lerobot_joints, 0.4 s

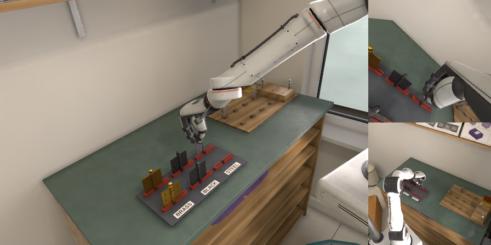R joints -45 17 111 -67 34 66, 559 373 109, 11 -10 -99, 97 24 8, 0, tips 22 55 176, 34 74 178, 10 75 177, -15 61 79, -31 59 72. Torso joints 526. Base. Camera -154 782 671, 76 -39 -51, -51 -85 -11
{"j1.pos": -44.8, "j2.pos": 17.2, "j3.pos": 111.1, "j4.pos": -67.4, "j5.pos": 34.5, "j6.pos": 66.4, "grip.pos": 0, "thumb_x.pos": 21.7, "thumb_y.pos": 55.5, "thumb_z.pos": 176.0, "index_x.pos": 33.9, "index_y.pos": 73.7, "index_z.pos": 178.0, "middle_x.pos": 9.5, "middle_y.pos": 74.9, "middle_z.pos": 177.3, "ring_x.pos": -14.8, "ring_y.pos": 60.9, "ring_z.pos": 79.0, "little_x.pos": -31.3, "little_y.pos": 59.5, "little_z.pos": 71.7, "t1.pos": 525.9, "forward.pos": 0.0, "left.pos": 0.0, "turn_left.pos": 0.0}

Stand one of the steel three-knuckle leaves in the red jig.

{"j1.pos": -45.3, "j2.pos": 18.8, "j3.pos": 109.6, "j4.pos": -67.2, "j5.pos": 37.2, "j6.pos": 66.5, "grip.pos": 0, "thumb_x.pos": 24.5, "thumb_y.pos": 74.4, "thumb_z.pos": 169.1, "index_x.pos": 31.0, "index_y.pos": 64.2, "index_z.pos": 174.2, "middle_x.pos": 8.5, "middle_y.pos": 66.5, "middle_z.pos": 173.4, "ring_x.pos": -15.1, "ring_y.pos": 61.4, "ring_z.pos": 78.7, "little_x.pos": -30.6, "little_y.pos": 59.4, "little_z.pos": 71.7, "t1.pos": 526.0, "forward.pos": -0.3, "left.pos": 0.2, "turn_left.pos": 0.0}
